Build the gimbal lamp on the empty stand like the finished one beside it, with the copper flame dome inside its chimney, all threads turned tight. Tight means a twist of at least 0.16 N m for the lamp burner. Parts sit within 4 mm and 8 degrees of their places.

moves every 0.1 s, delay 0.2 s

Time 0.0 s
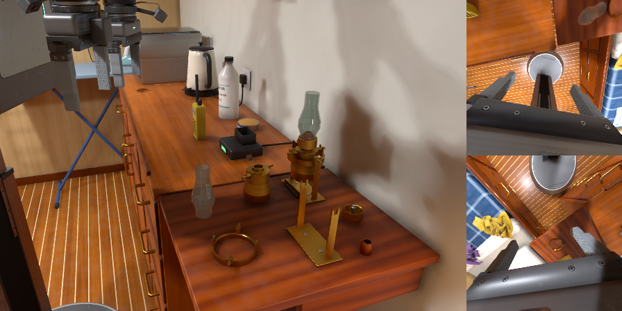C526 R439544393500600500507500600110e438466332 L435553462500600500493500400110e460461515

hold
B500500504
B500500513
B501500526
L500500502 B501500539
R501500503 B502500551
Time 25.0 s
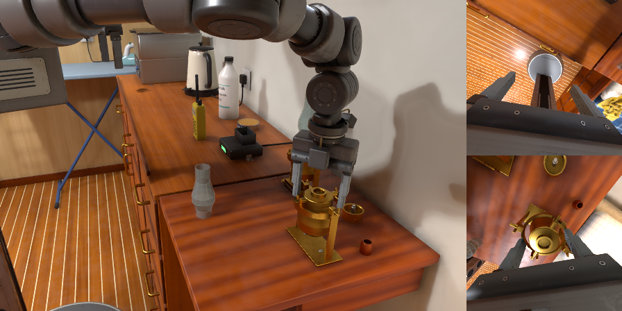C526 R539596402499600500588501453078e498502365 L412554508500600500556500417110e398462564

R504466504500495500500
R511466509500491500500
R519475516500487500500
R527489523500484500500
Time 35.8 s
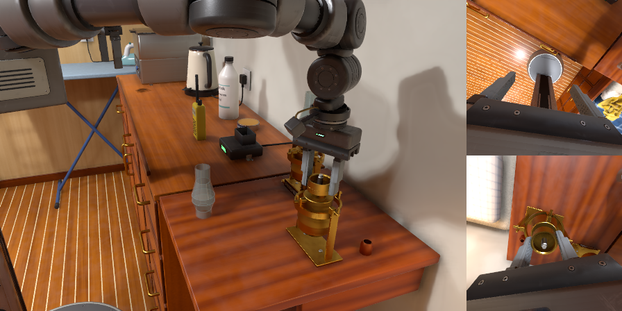C526 R539590402500600500439500579047e497503363 L411553508500600500556500417110e398462564

R501502499500545500500
R501502499500529500500
hold
hold
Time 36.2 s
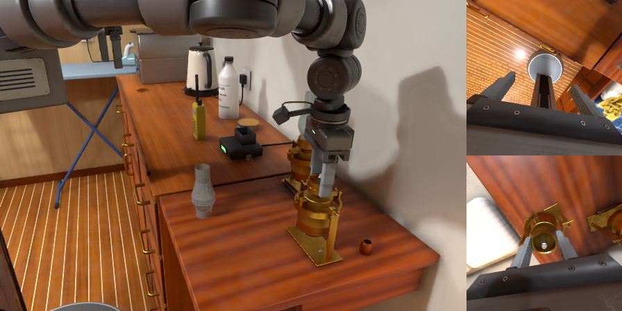C526 R539590402500600500501500600047e497503363 L411553508500600500556500417110e398462564

hold
R500502500500500500510
hold
hold
hold
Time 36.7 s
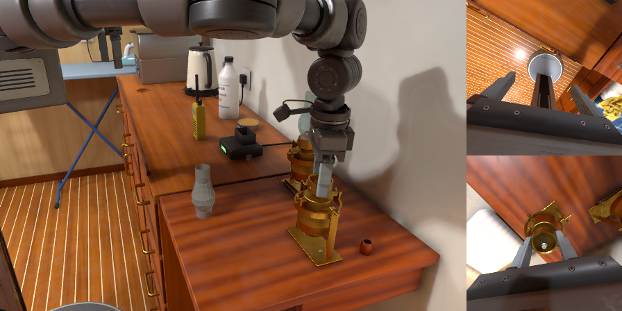C526 R539590402499600500506500600047e497503363 L411553508500600500556500417110e398462564

R500499500500491499500
R500499500500473499500e500495501
R500499500500457500500
R500500500500447500500
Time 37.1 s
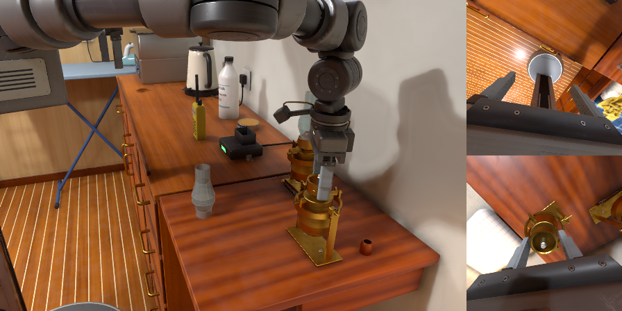C526 R540591402500600500498500600057e497503363 L412553508500600500556500417110e398462564

R500500500500444500500e500494502
R500500500500442500500
R500499500499442500500
R499499500500442500500
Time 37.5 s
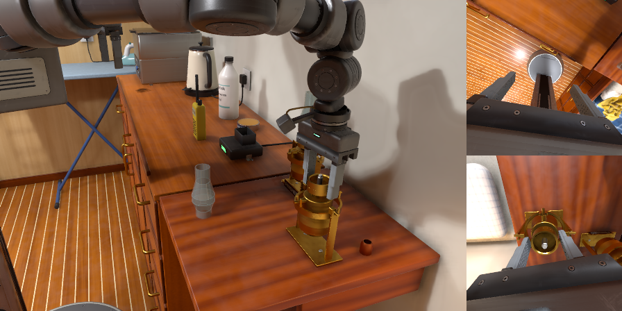C526 R540591402500600500434500575057e497500363 L412554508500600500556500417110e398462564

R499500500500442500500e500491503
R500500500500442500500e500496501
R500500500500442500500
R500500500500443500500
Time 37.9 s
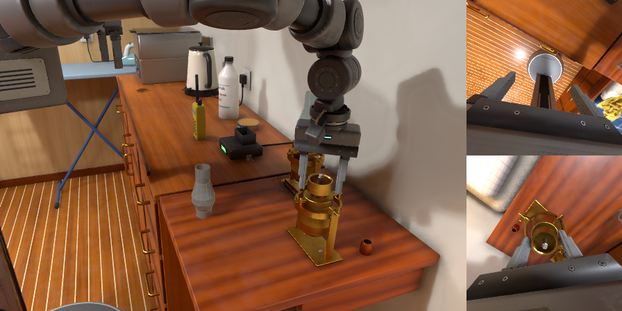C526 R539591401500600500400500506057e497498364 L412553508500600500556500417110e398462564

R500500500500442500500e500500500
R500499500500442500500
R500500500500442500500
R500500500500442500500e500502499
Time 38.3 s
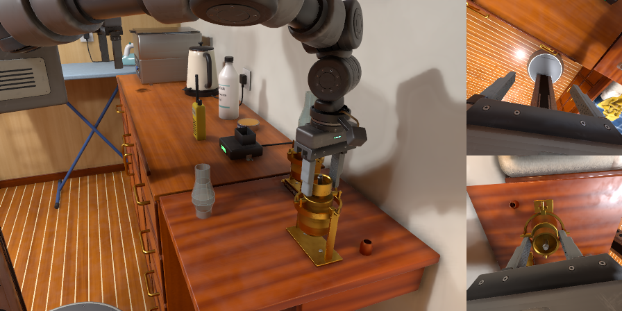C526 R540591402500600500425500434057e497498364 L412553508500600500556500417110e398462564

R499500500500443500500
R499500499500443500500
R500500500500442500500e500500500
R500499501500442500500
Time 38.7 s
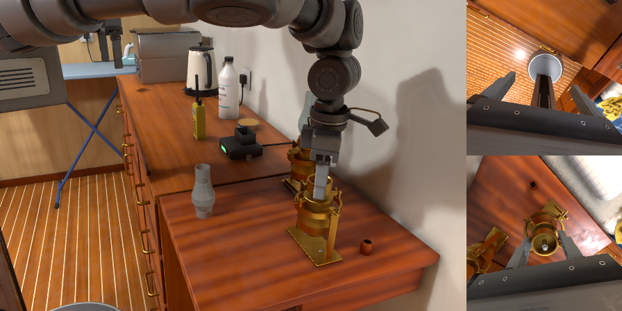C526 R539591401500600500493500400057e497498364 L412553508500600500556500417110e398461564

R500500500500442500500
R500499500500442500500
R500500500500442500500e500503499
R500500500500442500500
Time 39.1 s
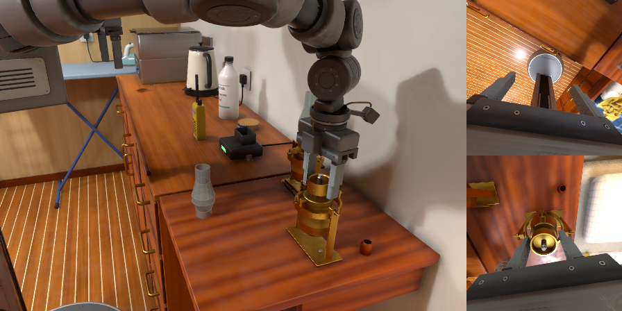C526 R540591401500600500566500425057e497498364 L412553508500600500556500417110e398462564

R500500500500442500500
R500499500500442500500e500500500
R499500500500448501500
R499500500500458501500
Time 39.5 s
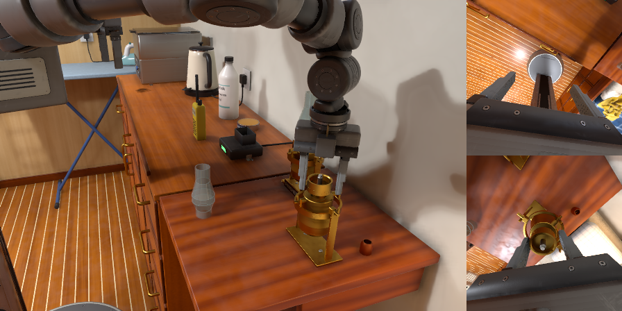C526 R540591402500600500600500493057e497498364 L412553508500600500556500417110e398462564

R500500500500472500500
R500500500500486500500
R500500500
hold
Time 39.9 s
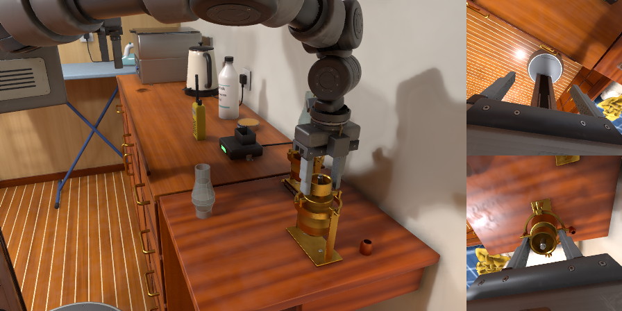C526 R540591401500600500590500543057e497498364 L412553508500600500556500417110e398462564

R500500500500500500487
hold
hold
hold
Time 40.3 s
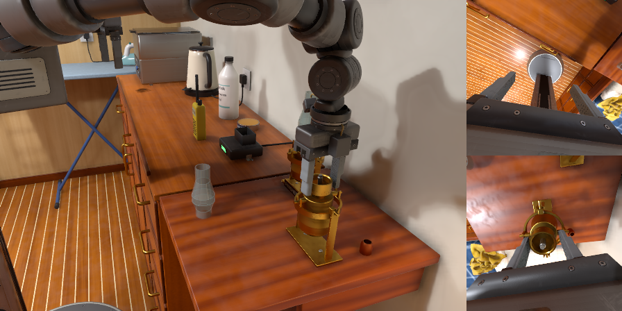C526 R540591401499600500589501545048e497498365 L412553508500600500556500417110e398462564

R500500500500509500500
R499500500500524500500
R499500500500539500500
R500500500500550500500
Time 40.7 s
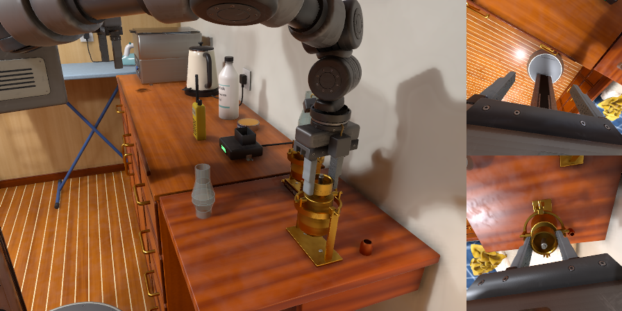C526 R540591401499600500593501538047e497499364 L412553508500600500556500417110e398462564

R500500500500555499500
R500500500500557499500
R500500501500557500500e500503499
R500500500500558500500
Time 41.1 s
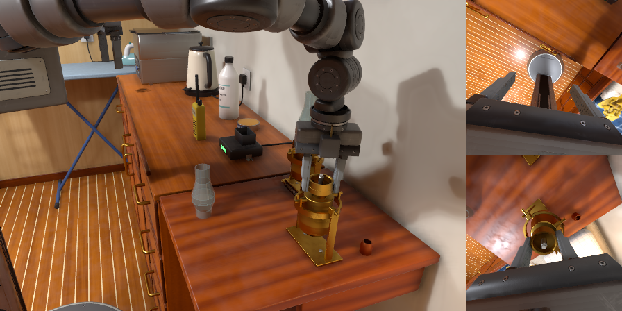C526 R539591401500600500596500472047e497501363 L411553508500600500556500417110e398462564

R500500500500557500500
R501500500500558499500
R501500500500557500500
R500500500500557500500e500497501
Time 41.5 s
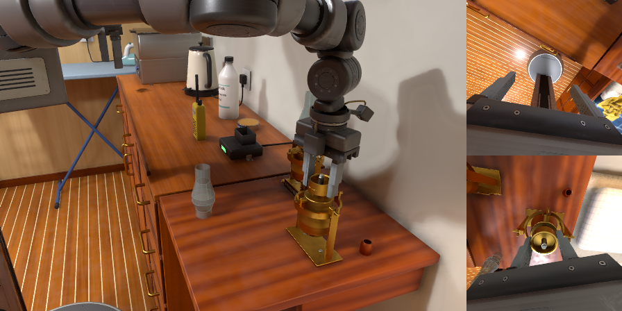C526 R539591402499600500549500413047e497503363 L412553508500600500556500417110e398462564

R500500500499558500500
R500500500499558499500
R500500500499557499500e500503499
R500500499500557500500e500496501
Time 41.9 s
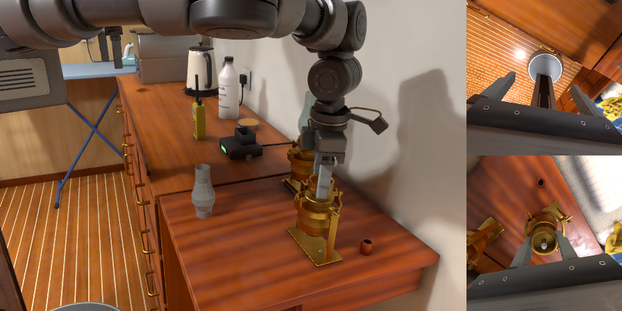C526 R539591402499600500473500404047e497504363 L411553508500600500556500417110e398462564

R500500499500558500500
R500500499500558500500
R500500500500557500500e500500500
R500500499500557500500
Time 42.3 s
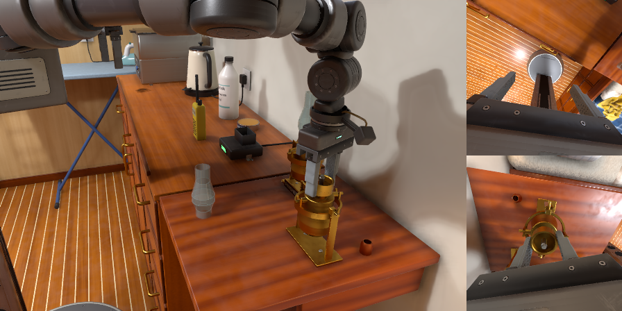C526 R540591402500600500409500459047e497504363 L412554508500600500556500417110e398462564

R499500499499557500500e500499500
R499500499499558500500
R499500500500557500500e500497501
R500500500500558500500
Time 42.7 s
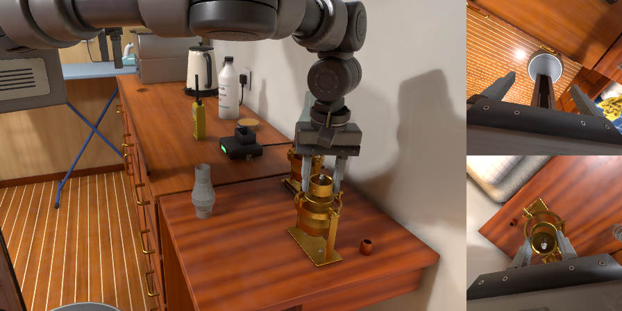C526 R540591402500600500403500525047e497504363 L412553508500600500556500417110e398462564

R500500500500558500500
R499500500500558500500e500503499
R500500500500554500500e500495501
R499500500500548500500
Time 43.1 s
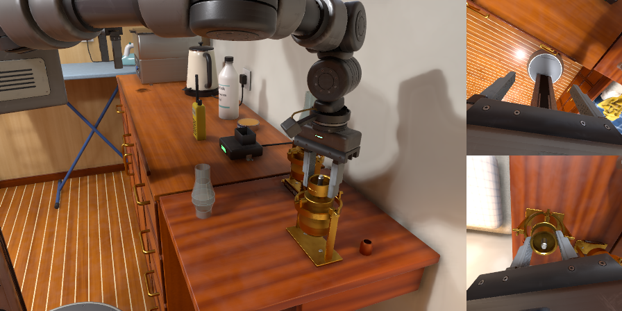C526 R540591402500600500449500586047e497504363 L412553508500600500556500417110e398462564

R499500500500535500500
R499499500500519500500
R500499500
hold
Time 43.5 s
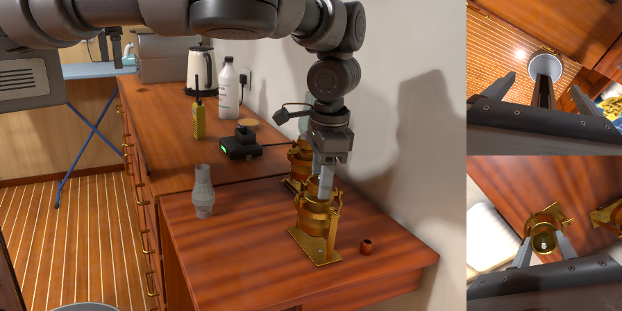C526 R539591401500600500505500600047e497503363 L412553508500600500556500417110e398462564

hold
R500499500500500500511
hold
hold
hold
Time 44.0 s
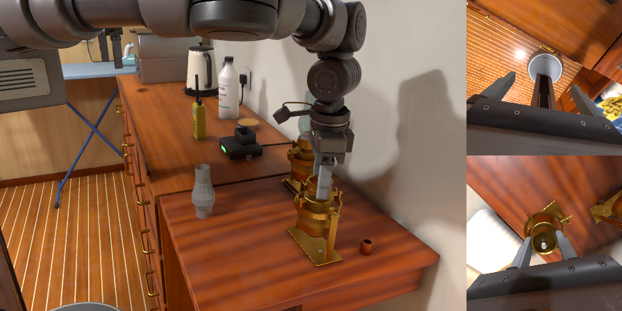C526 R539591401500600500507500600047e497504363 L412553508500600500556500417110e398462564

hold
hold
R500500500500490500500
R500500500500472500500
R500500500500456500500e500495501
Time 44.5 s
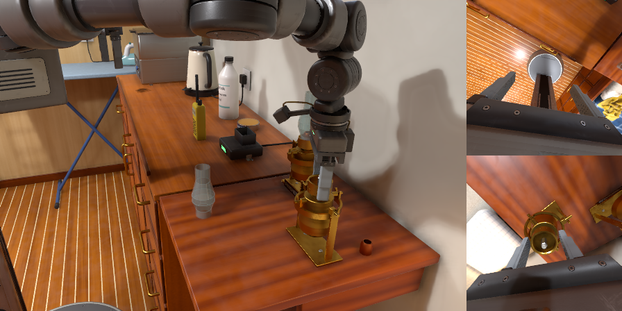C526 R540591401500600500506500600058e497503363 L412553508500600500556500417110e398462564

R499500501500448500500
R499499501500444500500
R499500500500442500500e500493502
R500500500500442500500
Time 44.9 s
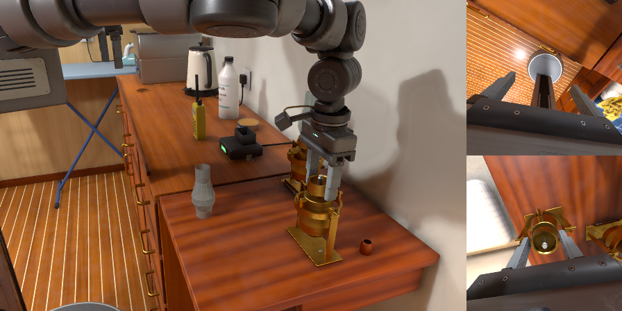C526 R539591402500600500450500586058e497502363 L412553508500600500556500417110e398462564

R500500500500443500500
R500500500500442500500
R500499500500442500500
R500499500500442500500
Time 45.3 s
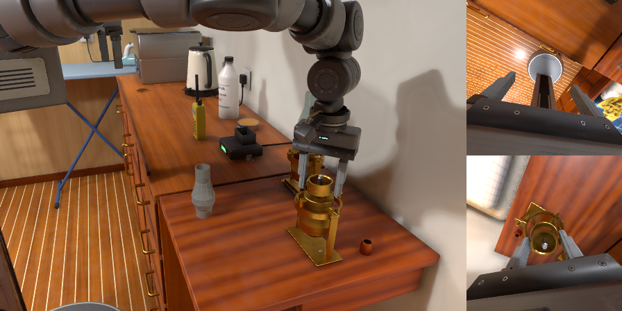C526 R539591402500600500403500526058e497500364 L412553508500600500556500417110e398462564

R500500500500442500500
R500500500500443500500
R500500500500442500500e500503499
R500499500500442500500
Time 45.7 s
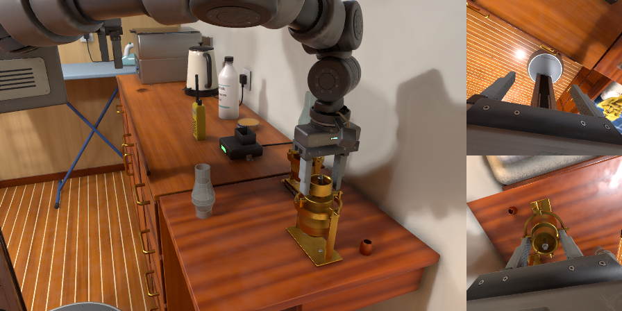C526 R540591402500600500413500450058e497498364 L412553508500600500556500417110e398462564

R500500499500442500500
R500500500500442500500e500500500
R500500500500442500500
R499500500500443500500
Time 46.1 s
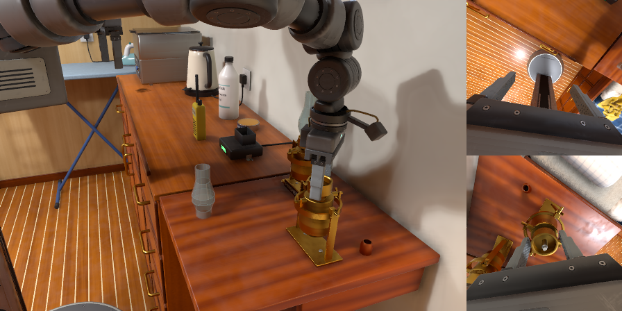C526 R540591401500600500474500403058e497499364 L412553508500600500556500417110e398462564

R500499501500443500500e500500500
R500499500500442500500
R500500500500441500500
R500500500500442500500e500500500
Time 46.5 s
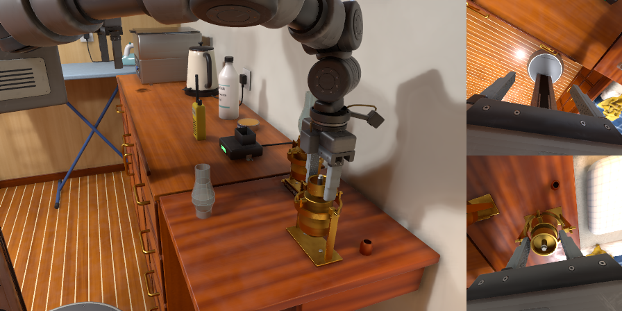C526 R539591402500600500550500413058e497499364 L412553508500600500556500417110e398462564

R499500500500443500500
R499500500500443500500
R500500500500443500500e500502499
R500499500500448500500
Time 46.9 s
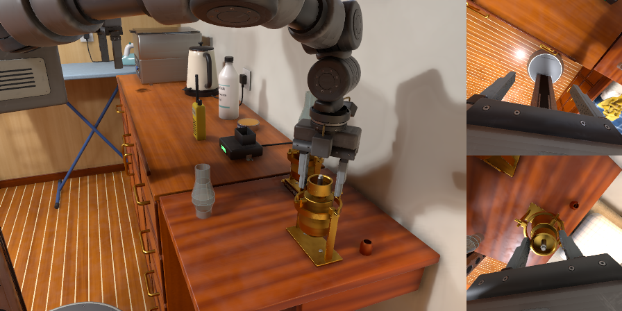C526 R539591402500600500597500474058e497498364 L412553508500600500556500417110e398462564

R500500500500457501500
R500499500500471500500
R500500500500486500500
hold
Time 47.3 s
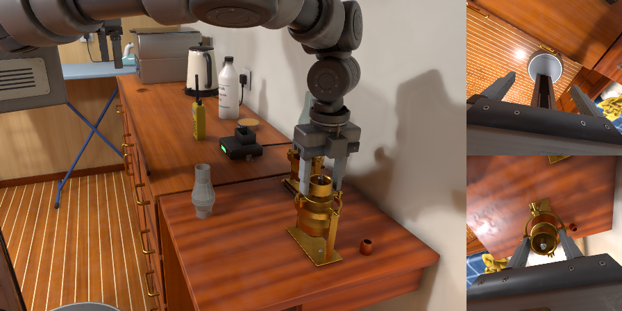C526 R540591402500600500591500541058e497498364 L412553508500600500556500417110e398461564

hold
R500500500500501500487
hold
hold
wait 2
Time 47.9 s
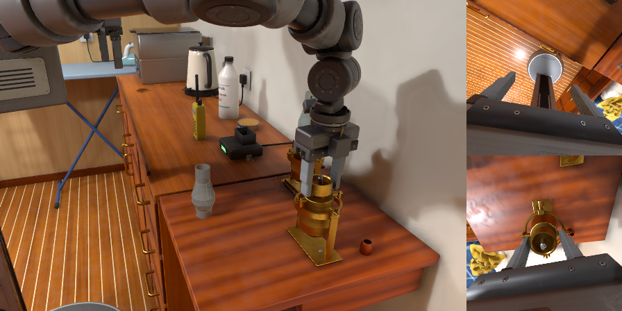C526 R540591401500600500590500544058e497498364 L412553508500600500556500417110e398461564

hold
hold
hold
R500499500500508500497
R500499500500523500500
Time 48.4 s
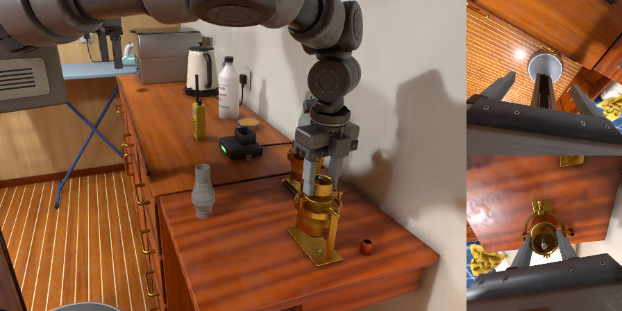C526 R540591401500600500590500544046e497498364 L412553508500600500556500417110e398461564

R500500500500539500500
R500500500500550500500
R500500500500555500500
R499500500500557499500
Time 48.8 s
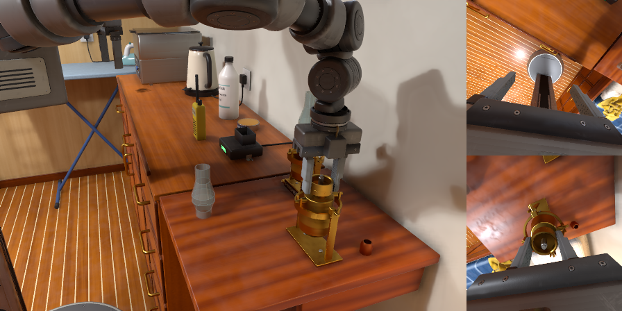C526 R540591401499600500600501500046e497500364 L412553508500600500556500417110e398461564

R500500500500558499500
R500500500500557500500e500504499
R500500500500558500500
R500500501500558500500
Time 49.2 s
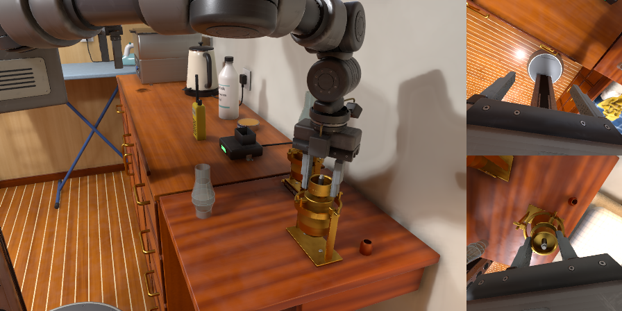C526 R540591401500600500572500431046e497503363 L412553508500600500556500417110e398461564

R500500500500557500500e500502500
R500500500500557500500e500497501
R500500500499558500500
R500500500499558500500
